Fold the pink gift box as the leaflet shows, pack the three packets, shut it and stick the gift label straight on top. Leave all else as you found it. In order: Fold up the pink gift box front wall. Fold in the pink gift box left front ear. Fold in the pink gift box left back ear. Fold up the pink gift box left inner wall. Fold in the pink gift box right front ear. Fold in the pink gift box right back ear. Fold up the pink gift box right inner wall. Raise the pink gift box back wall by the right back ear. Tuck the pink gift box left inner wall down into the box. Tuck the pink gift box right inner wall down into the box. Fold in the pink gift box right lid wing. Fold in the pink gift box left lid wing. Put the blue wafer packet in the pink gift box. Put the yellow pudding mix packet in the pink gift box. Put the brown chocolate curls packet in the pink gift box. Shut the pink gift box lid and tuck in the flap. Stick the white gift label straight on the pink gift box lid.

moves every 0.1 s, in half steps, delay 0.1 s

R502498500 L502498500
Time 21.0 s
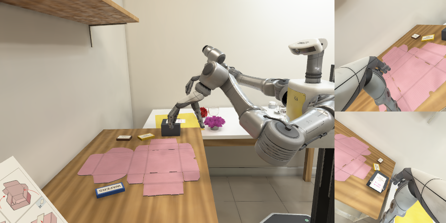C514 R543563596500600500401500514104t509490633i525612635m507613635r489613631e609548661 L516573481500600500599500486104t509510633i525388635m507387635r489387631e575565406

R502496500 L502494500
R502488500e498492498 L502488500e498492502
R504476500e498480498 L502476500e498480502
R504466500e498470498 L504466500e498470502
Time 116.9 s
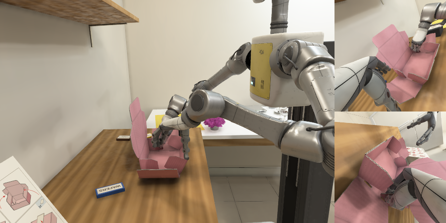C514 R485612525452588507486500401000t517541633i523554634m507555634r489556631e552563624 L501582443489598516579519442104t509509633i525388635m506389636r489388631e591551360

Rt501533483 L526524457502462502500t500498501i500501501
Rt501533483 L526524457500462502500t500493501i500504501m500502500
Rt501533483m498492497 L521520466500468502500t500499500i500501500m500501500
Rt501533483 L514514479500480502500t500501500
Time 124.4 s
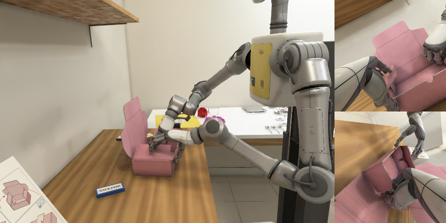C514 R484612525452587506486499401000t517541633i524554634m506554634r488555630e552564623 L493599471451584522584553486093t510501634i524396637m507389636r489394632e604598405

Rt494532485
Rt494532484r500499500
Rt494532484
Rt494532484 L502500498
Rt494532484r501498500
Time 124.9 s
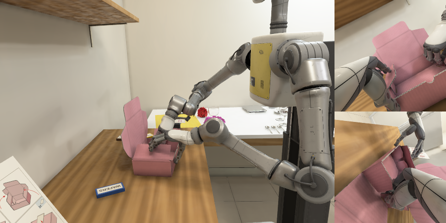C514 R484612525452587506486499401000t517541633i524554634m506554634r488555631e552564623 L493599471451584522584553486095t510503634i524396637m507388636r489394632e604598405

Rt494532485
Rt494532485
Rt494532485r500497499
Rt494532484 Lt500501500
R504506500500500502500t493532484 L496506502496506496500
R506506497501500508500t493532484 L490514505489514493500
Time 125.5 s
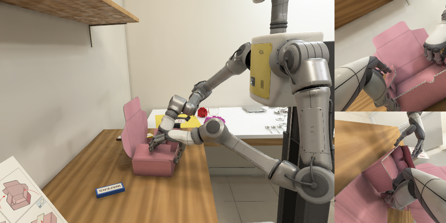C514 R484612525451587506486499401000t517541633i524554634m506554634r489554631e552564623 L493599470451584522584553486095t510503634i524396637m507388636r489394632e605598405

R506508497501500508500t493532484 L489518507485522491500t500498500
Rt493532484i496479488 L491518509483524493500t500496500i500497499m500501500
R502504500t493532484 L495518512482522498500
Rt493532484 L499518514478520500500t500498500i500496499
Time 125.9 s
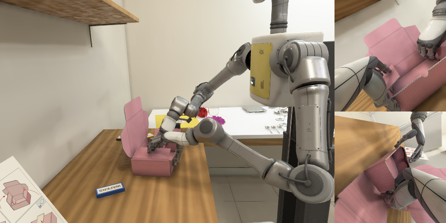C514 R485613525447585507486499401000t517541633i524554634m506554634r489554631e554567623 L491602472458589520583546470095t510503634i524396637m507388636r489394632e595593397

Rt493532484 L501518512476512500500
Rt493532484 L499522510476500498500
Rt493532485 L499520506480494496500t500500501m500499500
Rt493532485 L498512504488494497500
